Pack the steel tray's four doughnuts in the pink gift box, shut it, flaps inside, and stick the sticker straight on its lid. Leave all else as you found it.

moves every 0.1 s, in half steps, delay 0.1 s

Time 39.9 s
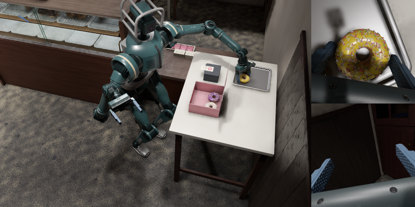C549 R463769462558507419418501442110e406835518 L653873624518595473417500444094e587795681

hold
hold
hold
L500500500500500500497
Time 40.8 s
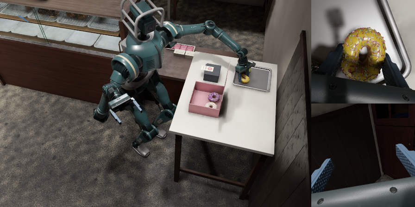C549 R463769462558507419418501442110e406835518 L653872624518595473417500444063e587795681

L497450503500500500503
L491424506
L469414507502500500497
L440424507502502502500
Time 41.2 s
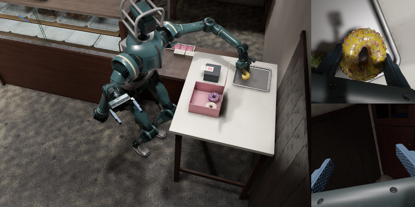C549 R463769462558507419418501442110e406835518 L652861624518595473417500444066e586791684

L415448504505502503500
L400470503505502503500
L392482501505502503500
L390484501505502505500
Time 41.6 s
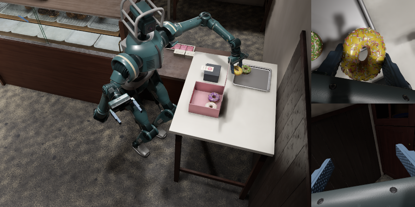C549 R463769462558507419418501442110e406835518 L634851625517596476416501445063e580787696

L387484500507502505500
L389484497507502505500
L390486493505502505500
L393488486505502505500
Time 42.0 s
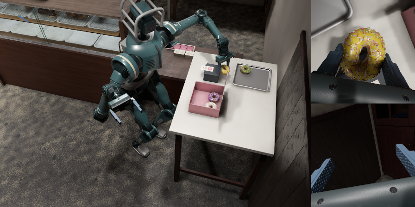C549 R463769462558507419418501442110e406835518 L608847624514597480416501446063e574786705

Re500502500 L398490471505504505500e510492488
L404492451507504505500e529488463
L418496432507502505500e547488433
L429500417506502507500e555488411
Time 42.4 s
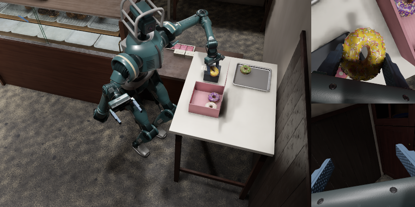C549 R463769462558507419418501442110e406835518 L590845617511598484415501448063e576785702

L441502406506502507500e555486392
L448502403505502505500
L454502401505502503500
L454502401505504503500
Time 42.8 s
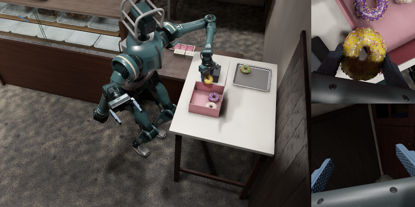C549 R463769462558507419418501442110e406836517 L579845597508599488414501449063e587782680

L452504400505504503500
L454504399505502503500
L455504403505502505500
L456504409
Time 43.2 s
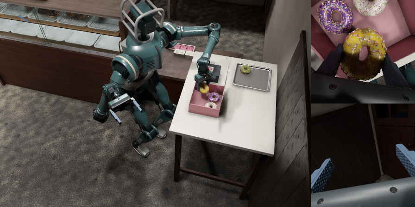C549 R463769462558507419418501442110e406835517 L569846576506600492413501451063e591782654

L466502429503502503500
L477500452
L489500476
hold
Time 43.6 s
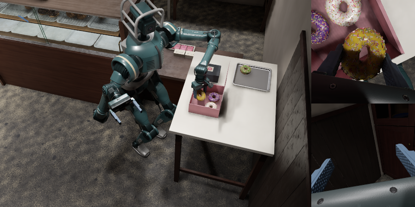C549 R463769462558507419418501442110e406835517 L563847563503600494412500452063e589783636

hold
hold
hold
L500516500
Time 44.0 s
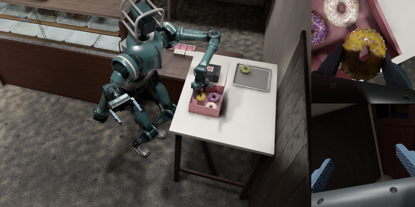C549 R463769462558507419418501442110e406835517 L563847562503600494412500452063e589783635

L502534500e499508496
L502556500
L502566500
L498574500
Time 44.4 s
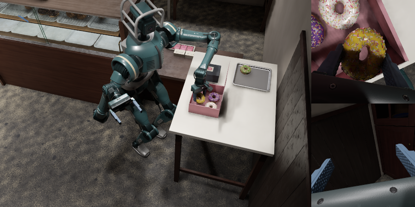C549 R463769462558507419418501442110e406835517 L563855562503600494412500452063e589785635

L500572500
L500558500
L500544500
L500526500
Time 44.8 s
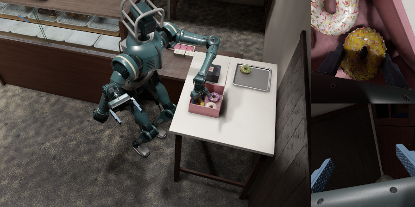C549 R463769462558507419418501442110e406835517 L563869562503600494412500452063e588793633

L500516500500500500521
hold
hold
hold
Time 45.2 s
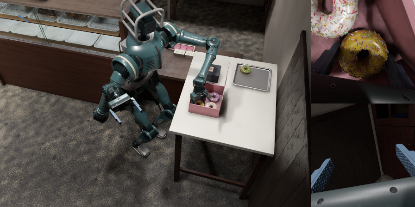C549 R463769462558507419418501442110e406835517 L563872562503600494412500452082e588795633

L500498500
L500488500
L500472500
L500448500
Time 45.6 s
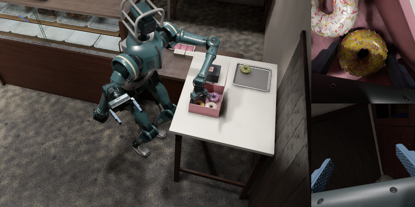C549 R463769462558507419418501442110e406835517 L563869562503600494412500452084e588794633

L500424502
L503404505500498500500
L507400515500496498514
L524424544499486496500e510452549
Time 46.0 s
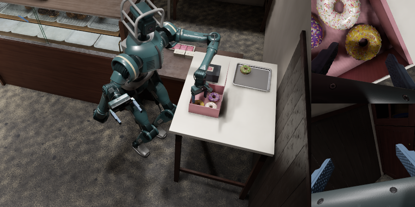C549 R463769462558507419418501442110e406835517 L563853563504600494413500451084e589787635

L543458577499474496500
L555484595499468496500
L556496600499468494500
L556498600499468494500
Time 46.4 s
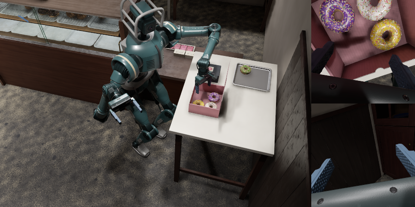C549 R463769462558507419418501442110e406835518 L572845579508599494423502436098e591781650

L556498600497468495500
L558500600496466493500
L556500600498466492500e473502604
L558500598499468494500e466504599
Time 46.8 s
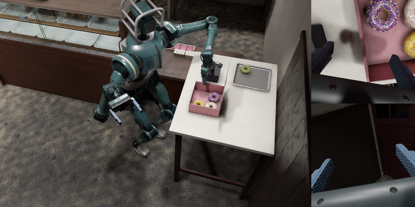C549 R463769462558507419418501442110e406835518 L584845600514599494441504419098e589782675

L563500595499466494500e461508594
L572504589499466494500e460510582
L583506580498466492500
L591512571498464492500
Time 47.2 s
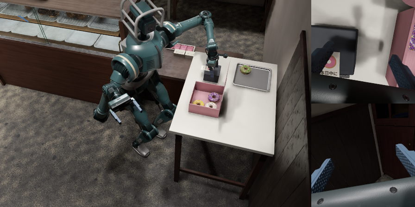C549 R463769462558507419418501442110e406835518 L597845620520598497462504408098e581783694

L597516559499464494500
L602518548499466494500
L607518543498468492500
L606520539496468493500
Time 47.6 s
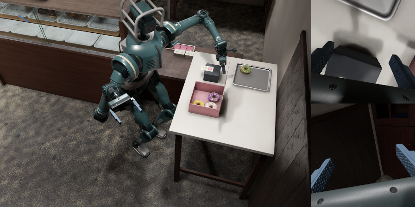C549 R463769462558507419418501442110e406835518 L618849632525597501487504401098e577785701

L606520539496468493500
Re500502500 L606520537496466493500e518498472
L606520537498466492500
L606518535498468492500
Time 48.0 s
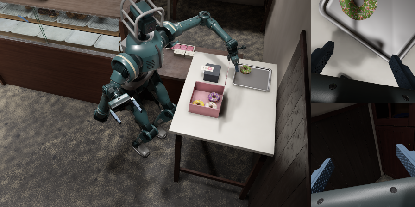C549 R463769462558507419418501442110e406835518 L642853642529596506514502401098e580786696

L599520534497470495500
L579514526497476495500
L553510517499484496500
L526504505
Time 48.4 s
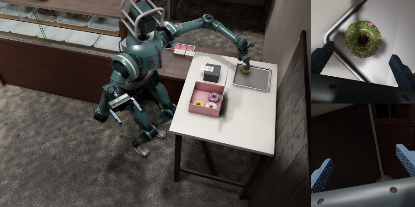C549 R463769462558507419418501442110e406835518 L658856648530595510531500405098e584787689

L508502500500498498500
hold
hold
L504520499500500500496
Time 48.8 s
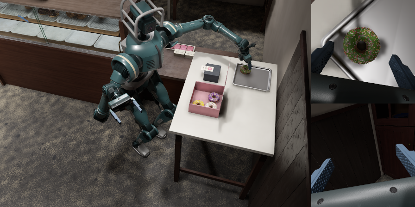C549 R463769462558507419418501442110e406835518 L660857649531595511532500405098e585787687

L509540502
L511562504
L511566506
L507554503
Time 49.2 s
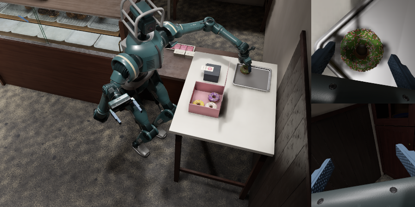C549 R463769462558507419418501442110e406835518 L662866649531595511532500405094e586790685

L502532502
L500514500
hold
hold
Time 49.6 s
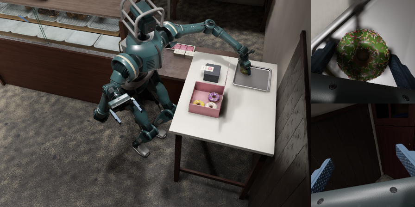C549 R463769462558507419418501442110e406835518 L662872650531595511532500405094e586793682

L500500500500500500470
hold
hold
hold
hold
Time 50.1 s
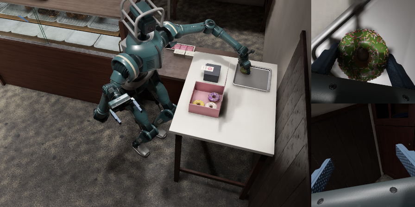C549 R463769462558507419418501442110e406835518 L662872650531595511532500405075e586793682

hold
L500498500
L500492500
L498480500
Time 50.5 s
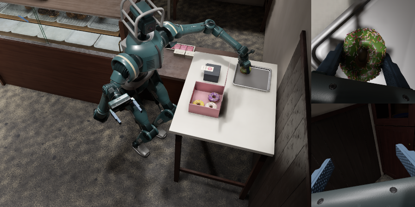C549 R463769462558507419418501442110e406835518 L662872650531595511532500405065e586793682

L496450499
L489420496500502500500e493464526
L465412487500510502500
L438426478503520503500
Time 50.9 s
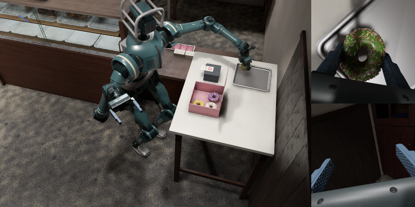C549 R463769462558507419418501442110e406836518 L659858648531595510530500405065e584787688

L416450469503530505500
L404472463504536507500
L397484461504538507500
L395486459504538507500
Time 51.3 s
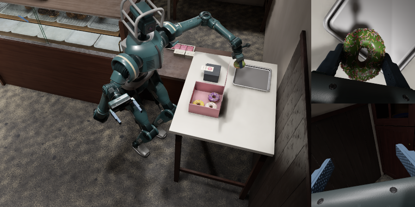C549 R463769462558507419418501442110e406835518 L643851642529596506510503401065e580785695

L394486461504538509500
L394488461502538510500
L395488459502540510500
L397488459504538507500
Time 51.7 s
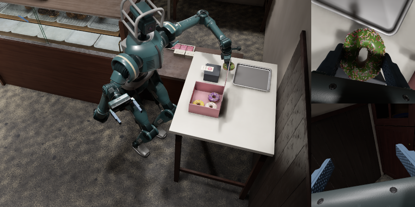C549 R463769462558507419418501442110e406835518 L621848634525597500482505402065e577785701

L398488452504538507500e503490493
L401490448502538510500
L410494442502540510500
L414498434504540509500
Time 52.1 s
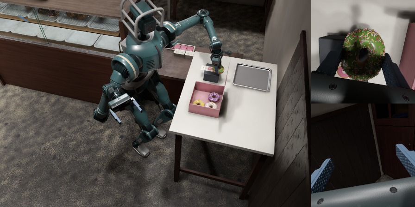C549 R463769462558507419418501442110e406835518 L601845623519598496456505410065e577784700

L422500425504538507500
L427502417504538507500
L433504414502538508500e536486410
L434504412502538508500
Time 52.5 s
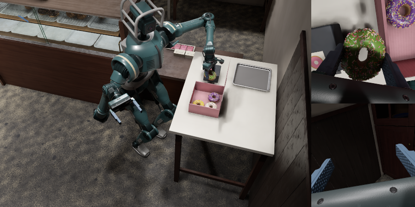C549 R463769462558507419418501442110e406835518 L585845607512599494432504427064e585783687

L438504411502536508500
L439506415502534508500
L453504432501528506500
L470502455501518504500
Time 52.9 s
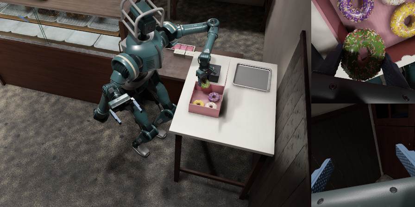C549 R463769462558507419418501442110e406835518 L572846589505600494416501446064e591781666

L485500479500510502500
hold
hold
hold
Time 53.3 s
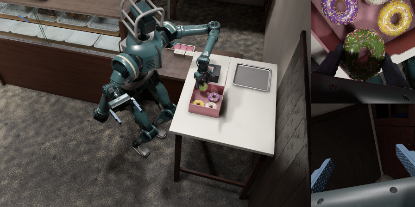C549 R463769462558507419418501442110e406835518 L569846585504600494412500452064e591781659

hold
R517506504500496502460 L500518502
R537514510501492506460 L500536502
R567524518500488510460 L501558504e502520500
R589532524499484515460 L501570504e499528496
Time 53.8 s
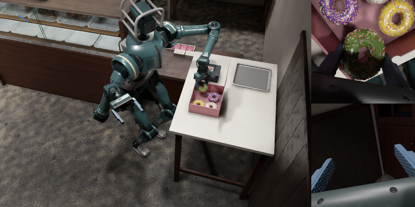C549 R467770463560508420420500440101e406835518 L569850585504600494412500452064e591783659

R604538527499480516460 L502576502e501530494
R606538528501478516460 L502572500
R606538528501478516462 L500560500
R606538528501478516500 L500546500
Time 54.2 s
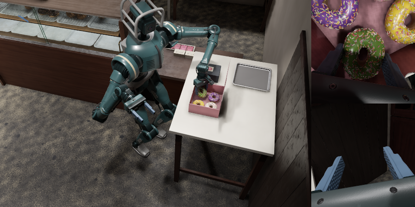C549 R489779469569516430430490429061e405828512 L570867586503600494412500452064e591791657

R609538530499478516500 L500528500
R607538532499478516500 L500516500500502500520
R605540531501480516500
R604540529501480516500 L500500500
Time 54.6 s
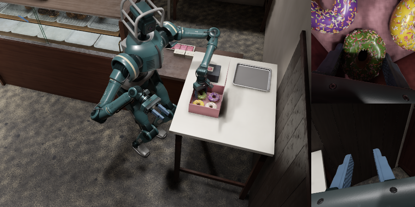C549 R509786475576524439442483420036e408819505 L570872586504600494412500452065e591793656

R606538528502476518500 L500488500
R607538530500474518500 L500474500
R596534529500472520500 L500448500
R587530526501470524500 L500424500
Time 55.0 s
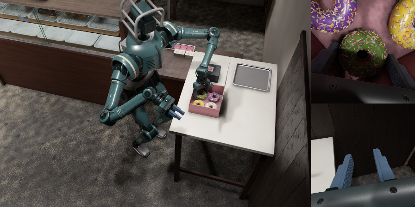C549 R533796482581536453460476412036e429819497 L570869586503600494412500453085e591790657

R570522522501468524500 L500406502500502500500
R557518518501468524500 L500398502498506500460
R544514515501470524500 L502406502496518501460e496452519
R535512513501470524500 L504422501494530501460
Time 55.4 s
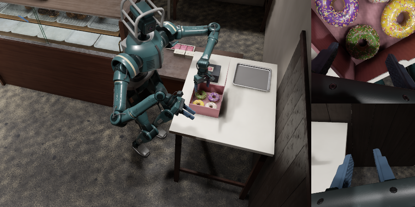C549 R545800485582549470482472406036e440817495 L570851586503600493411500454085e591784660

R529508510501470524500 L506440501492536502460
R522504508501470524500 L506452501490536500500
R518504506501470524500 L504460501490538500500
R515506505501470524500 L504460501490538500500
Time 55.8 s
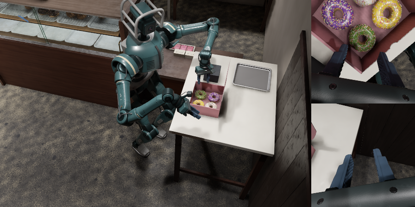C549 R552802488576563487507472404036e450812493 L571838586500599487403497476049e590778666

R513504505501470524500 L506460501492538502500
R513504503501470524500 L507460503492538502500
R513504503501470524500 L505460503490538500500
R513504505501470524500 L504458501490538500500
